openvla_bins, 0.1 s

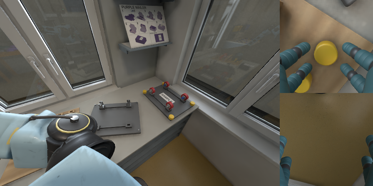R 328 674 277, 0 75 66, 57 -54 62, 112, tips 19 -66 131, 19 66 131, -19 66 131, -19 -66 131. L -475 318 598, 7 69 72, 82 37 -43, 46, tips 19 31 131, 19 -31 131, -19 -31 131, -19 31 131. Base. Head 44 41. Camera 1340, 0 -76 -65

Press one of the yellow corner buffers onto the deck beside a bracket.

128 128 128 128 128 128 255 128 128 128 128 128 128 128 128 128 128 128 128 128 130 130 128 128 128 83 128 128 128 128 129 128 128 129 128 128 127 128 128 128 128 128 128
